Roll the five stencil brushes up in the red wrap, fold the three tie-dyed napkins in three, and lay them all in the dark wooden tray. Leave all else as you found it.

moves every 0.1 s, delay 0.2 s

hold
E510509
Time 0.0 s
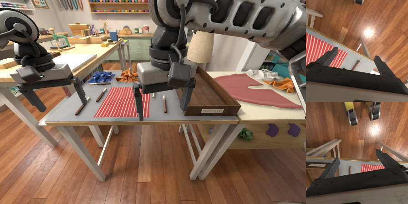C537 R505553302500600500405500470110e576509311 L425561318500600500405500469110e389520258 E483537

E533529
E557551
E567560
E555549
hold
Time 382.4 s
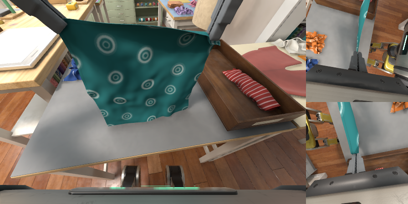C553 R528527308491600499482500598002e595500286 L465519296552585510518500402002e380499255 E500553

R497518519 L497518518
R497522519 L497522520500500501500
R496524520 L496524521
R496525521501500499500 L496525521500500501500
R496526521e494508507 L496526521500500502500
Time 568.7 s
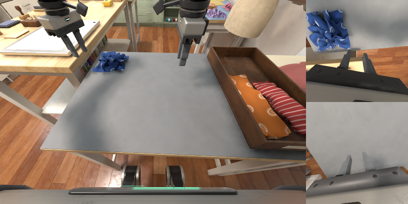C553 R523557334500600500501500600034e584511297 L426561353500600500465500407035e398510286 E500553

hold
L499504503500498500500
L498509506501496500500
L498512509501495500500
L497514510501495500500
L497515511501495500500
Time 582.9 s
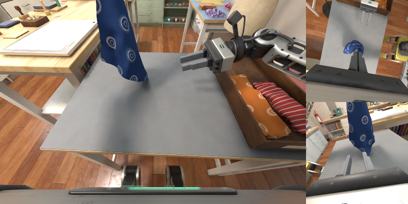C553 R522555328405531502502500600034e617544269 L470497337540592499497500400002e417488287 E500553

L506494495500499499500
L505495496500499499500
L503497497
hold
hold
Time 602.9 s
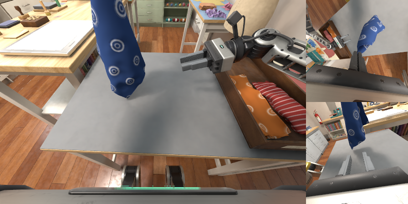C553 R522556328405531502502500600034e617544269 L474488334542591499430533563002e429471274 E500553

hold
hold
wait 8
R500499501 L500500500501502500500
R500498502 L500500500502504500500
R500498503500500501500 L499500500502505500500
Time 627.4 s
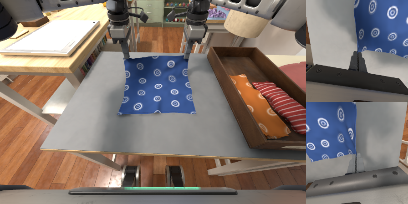C553 R535569359500600502503498600002e579517301 L470569358500600502497502400002e424512301 E500553

R501501488501500500500 L501501484501500499500e487493494
R501502487 L502502485501500500500
R502502487501500500500 L502502485501500500500
R502502487501500500500 L501502487501500500500
R502502487502500500500 L501503487501500500500
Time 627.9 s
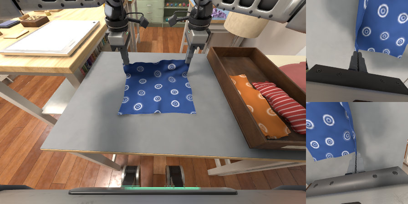C553 R536570352500600504503496600002e586517298 L471570349500600504498504400002e417510298 E500553

R502503487 L502503488502500500500
R501504487501500500500 L502503488
R501505488501500500500 L500504488501500500500
R500505488502500500500 L499506488502500500500
R499507487502500500500 L500507487502500500500
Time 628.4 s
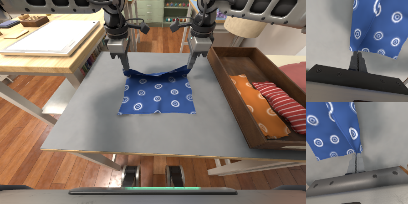C553 R536572344500600507502493600002e592517295 L471572342500600507498507400002e413509296 E500553

R500508487502500500500 L500508487502500500500
R500509488502500500500 L500508488502500500500
R500509489502500500500 L500509489502500500500
R500509490502500500500 L499510490503500500500
R500510491502500500500 L500510491
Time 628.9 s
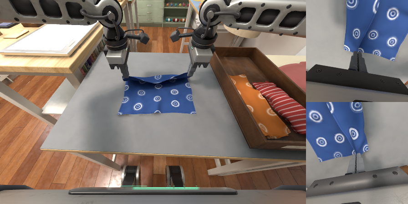C553 R536576338500599511502489599002e597519292 L471576335500599511498511401002e409509294 E500553

R499511491502500500500e504500497 L500510491502500500500
R499511491503500500500 L500511492502500500500
R500510493 L499511493502500500500
R501510494502500500500 L500509493503500500500
R500508495 L500508494
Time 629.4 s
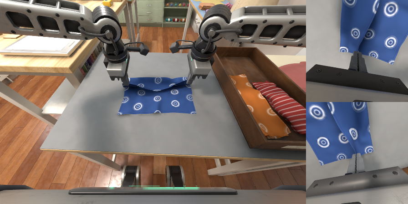C553 R536582333500599516502484599002e599520290 L471582331500599516498516401002e407511293 E500553

R499507496501500500500 L500507496
R500507497 L500507498
R500506498 L500507498
R500505498 L500505498e500499500
R500504498 L500504498e501498500
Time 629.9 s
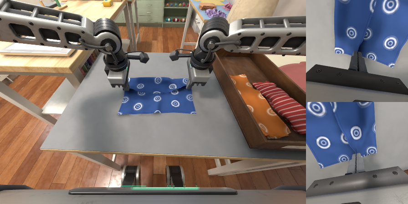C553 R536586331500599517502483598002e600521290 L471586328500598517498517402002e406512293 E500553

R500503499
hold
L499502500
hold
hold
hold
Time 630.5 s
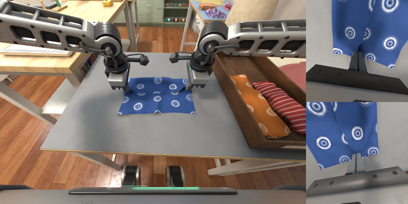C553 R536587330500598517502483598002e600522290 L471587328500598518498518402002e407512293 E500553

R501501499499501499510 L500502499499500500510
R501501498498501499514 L500502498498500500514
R500501497498500500500 L500501498497500500500
R500500496498500500500 L500500497
R500500496497500500500 L500500496497500500500
R500500495496500500504 L499500495496500500504
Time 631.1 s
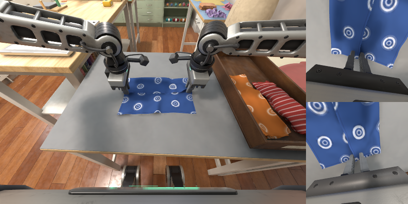C553 R536587329501599514503486599016e600522290 L471587327500599515498515401016e407512293 E500553

R500501494495500500500 L500500494495500500500
R499500494496500500500 L500500494495500500500
R499499494497500500500 L500499494
R500497493497500500504 L500498493498500500504
R500496492 L500496492497500500500
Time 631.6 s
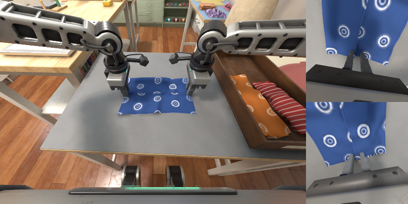C553 R536587326501600507503493600020e600522290 L471587323500600507498507400020e406513294 E500553

R500495491498500501500 L499495491
R500494489 L499495489499499500500
R499494487500501500504 L499494486500498500504
R499494484500502500500 L499493484500497500500
R499493482500502500500 L499493483500497500500
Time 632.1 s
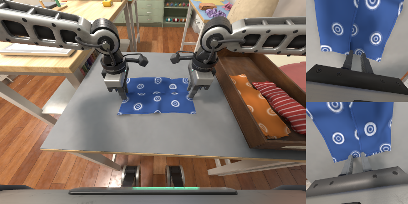C553 R536584320500600504504496600028e601521289 L471585318500600504499504400028e405511292 E500553

R499494482500502500500 L499494483500497500500
R499496483500502500500 L499496483500497500500
R499499484500502500500 L499499484500497499500
R499502485500502500503 L499502486500497499503e497495496
R499504486500502500500 L499504487500497500500e499496498
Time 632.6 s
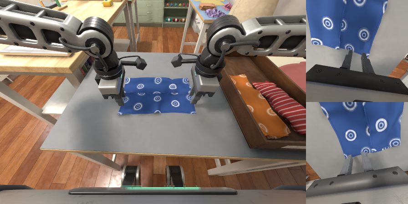C553 R535582310500600505508495600028e604520287 L470582308500600505505505400028e402509289 E500553

R499505488500502500500 L499504487500497500500
R499504490 L499504489499497500500
R499503492499502500500e499498500 L500504492499497500500
R500502496
R500501498500500500500 L500501499
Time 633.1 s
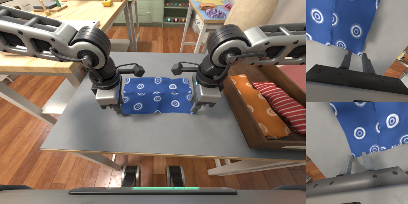C553 R535584304501600504511496599031e604520286 L470584302500600504511504401031e401509289 E500553

hold
hold
R500502501 L500502500
R500504501 L500504500501500500500
R499506500500499500500 L500505501
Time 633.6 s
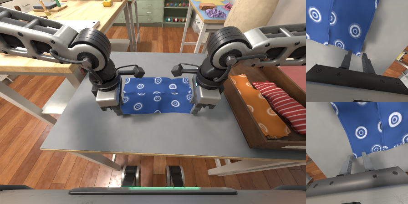C553 R535584304501600504511495599031e605520286 L470585302501600504512504401031e401509289 E500553

R499507500 L501506501500501500500
R500507500500499500500 L501507501
R500506501 L500506500
R500505501 L500505500501501501500
R500504500501499500500 L501504500
